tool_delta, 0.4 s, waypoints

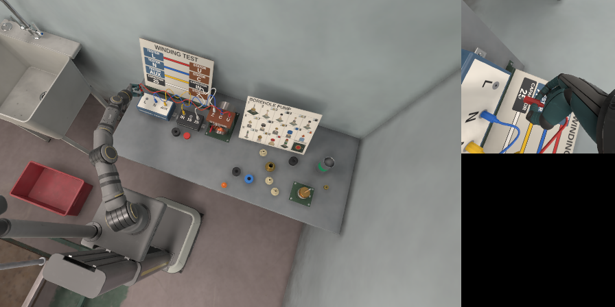R -464 1265 779, 71 61 35, -45 1 89, 3, tips 16 26 91, 16 45 92, 6 38 53. Base. Camera 1416, 2 95 31, 100 -2 0

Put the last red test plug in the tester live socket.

R530508527498496500497t500506498i501493496m500500500 B500500500
